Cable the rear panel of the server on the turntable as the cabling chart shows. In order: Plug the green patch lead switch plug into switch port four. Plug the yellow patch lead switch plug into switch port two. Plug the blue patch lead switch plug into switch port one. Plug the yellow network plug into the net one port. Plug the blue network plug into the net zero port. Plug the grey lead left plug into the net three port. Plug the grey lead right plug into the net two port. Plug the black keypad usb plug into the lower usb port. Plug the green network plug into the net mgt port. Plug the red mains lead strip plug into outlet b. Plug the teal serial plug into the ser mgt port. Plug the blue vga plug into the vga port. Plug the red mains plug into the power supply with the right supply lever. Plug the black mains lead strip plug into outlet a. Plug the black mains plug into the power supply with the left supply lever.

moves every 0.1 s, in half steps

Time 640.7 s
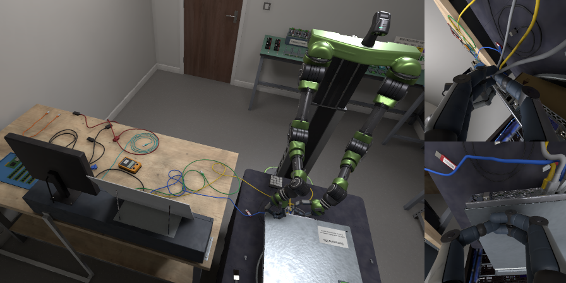C545 R608792411496596474598499481000t500498626i512501626m488502629e645734507 L642797426409540509522567429000t500507645i512495646m488495647e737745502

L492498503493486477500
L490494503502480468500
L490492503506474467500
L488492503505470471500
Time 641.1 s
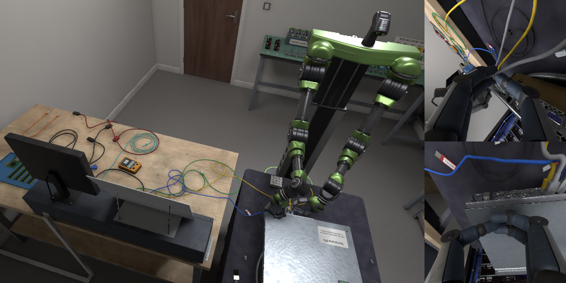C545 R608792411496596474598499481000t500498626i512501626m488502629e645734507 L640796426416554501539562432000t500507645i512495646m488495647e735745505

L490496503505472489500
L490498503505476509500
L494502503507482525500
L496502500508488529500
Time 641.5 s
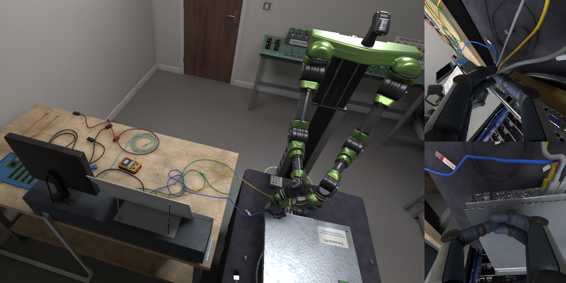C545 R608792411496596474598499481000t500498626i512501626m488502629e645734507 L639796427414550492544566439000t500507645i512495646m488495647e734746507

L496500500504490514500
L496500500499490492500
L494498501495490476500
L494498499494490470500
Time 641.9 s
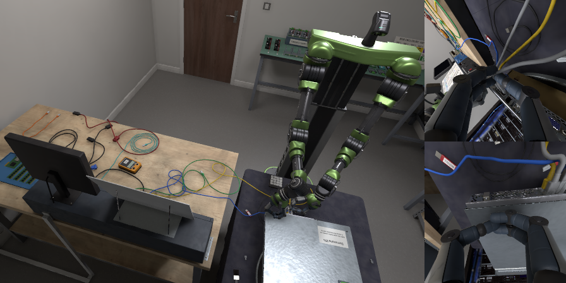C545 R608792411496596474598499481000t500498626i512501626m488502629e645734507 L638796427416552488549565441000t500506645i512495646m488495647e734747508

L496498497496494486500
L496498497500496504500
L500498496501498512500
hold
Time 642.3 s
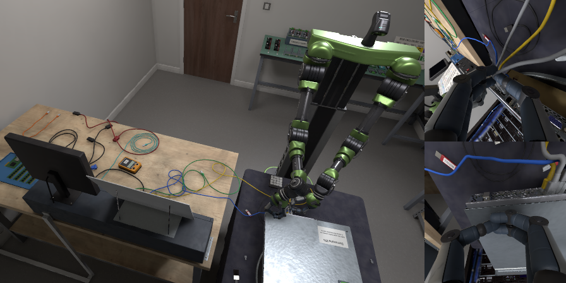C545 R608792411496596474598499481000t500498626i512501626m488502629e645734507 L638796427416553486550564442000t500506645i512495646m488495646e733746508

hold
hold
L500500498
hold
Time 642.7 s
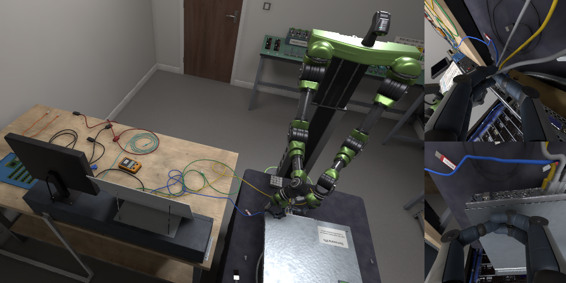C545 R608792411496596474598499481000t500498626i512501626m488502629e645734507 L638796427415551486549565442000t500506645i512495646m488495646e734746508

hold
L504494498510508499500
L506488497520518498500
L509480495530526494500
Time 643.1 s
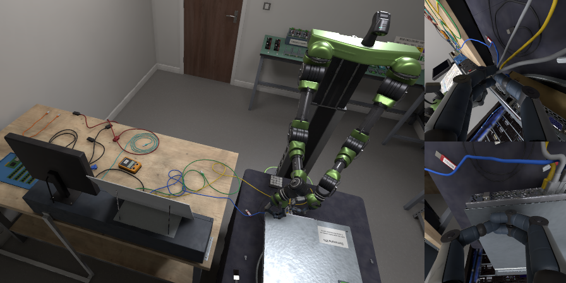C545 R608792411496596474598499481000t500498626i512501626m488502629e645734506 L638796427415553493547568443000t500506645i512495646m488495646e734746507

L511478495533528492500
L511478495529524492500
L509482495524518495500
L508486497516512500500
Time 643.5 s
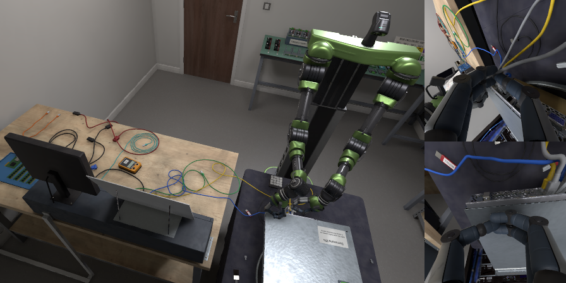C545 R608792411496596474598499481000t500498626i512501626m488502629e645734507 L640793426417555511542575449000t500506645i512495646m488495646e731740498

L506490497510506503500
L500496502504494501500
L494496503500484498500
L489498507499478492500
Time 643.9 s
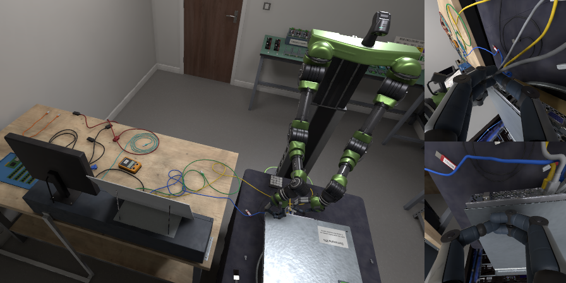C545 R608792411496596474598499481000t500498626i512501626m488502629e645734507 L640792426417554510544576452000t500506645i512495646m488495646e731739497

L487498508499474490500
L489500505499474492500
L489500505498478496500
L492498503498484500500
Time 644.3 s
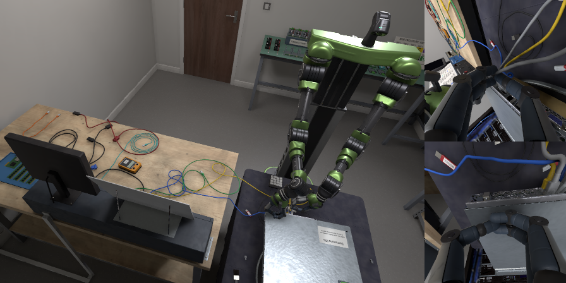C545 R608792411496596474598499481000t500498626i512501626m488502629e645734507 L638792426418557500552574457000t500506645i512495646m488495646e730741500

hold
hold
hold
hold
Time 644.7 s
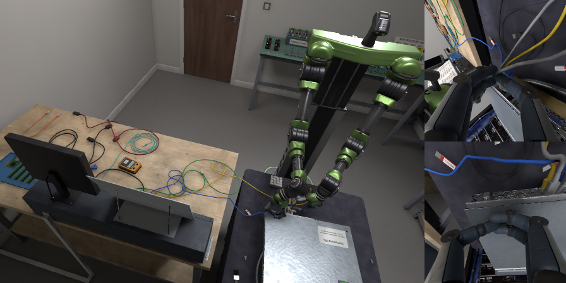C545 R608792411496596474598499481000t500498626i512501626m488502629e645734507 L637792426418557496553574459000t500506645i512495646m488495646e730742502

L500504502495500507500
L502506502489500511500
L502510502485500506500
L500508502480500498500
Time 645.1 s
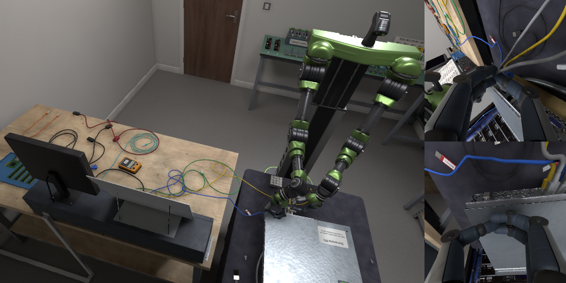C545 R608792411496596474598499481000t500498626i512501626m488502629e645734507 L638793426416554494551574455000t500506645i512495646m488495646e731743503

L498510502480500504500
L500512502482500514500
L502512500481500508500
L502510500477500497500
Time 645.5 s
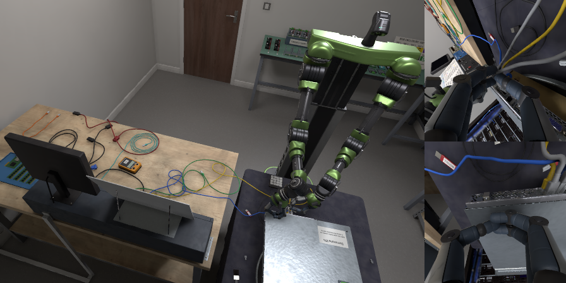C545 R608792411496596474598499481000t500498626i512501626m488502629e645734507 L638795427414550488548570447000t500506645i512495646m488495646e734746507

L500508500478500499500
L500508500483500506500
L500508498487502506500
L500504496490504499500
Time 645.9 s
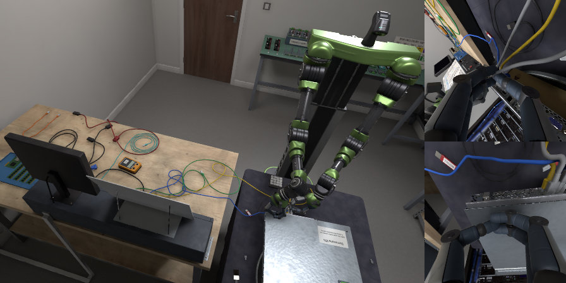C545 R608792411496596474598499481000t500498626i512501626m488502629e645734507 L638796427414548484547565440000t500506645i512495646m488495646e735747510

L500502496493502495500
hold
hold
hold
hold
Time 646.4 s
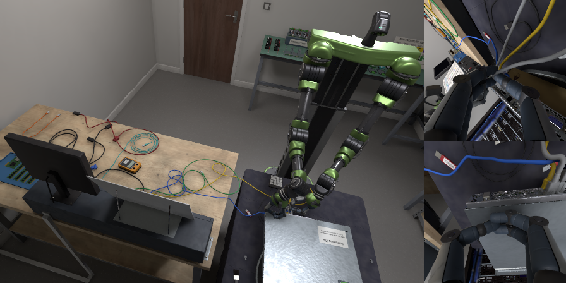C545 R608792411496596474598499481000t500498626i512501626m488502629e645734506 L638796427415550484548563439000t500506645i512495646m488495646e735747510

L500496500504502500500
L500494502508504497500
L504488501515512492500
L508484499523520487500
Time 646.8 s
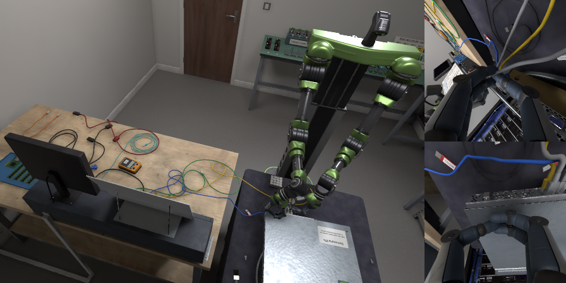C545 R608792411496596474598499481000t500498626i512501626m488502629e645734507 L638796427415552489547564440000t500506645i512495646m488496646e734747509

L512482497526528485500
L514482496526530485500
L510486499519522490500
L506490499
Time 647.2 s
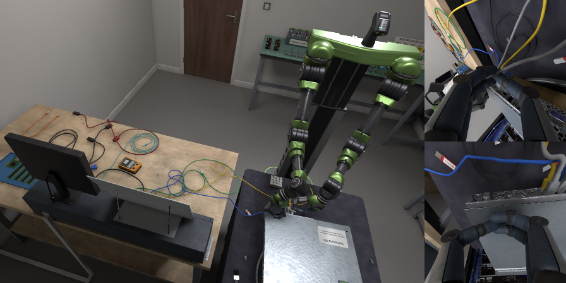C545 R608792411496596474598499481000t500498626i512501626m488502629e645734507 L640794426419558507544569442000t500506645i512495646m488496646e731742501

L502494502506506497500
hold
hold
hold
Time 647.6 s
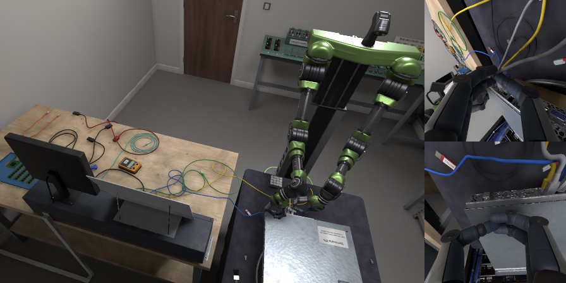C545 R608792411496596474598499481000t500498626i512501626m488502629e645734507 L640793427420559510544569443000t500506645i512495646m488496646e731741499

L504498498498510500500
L505498495496518499500
L505498495496518499500
L503498496
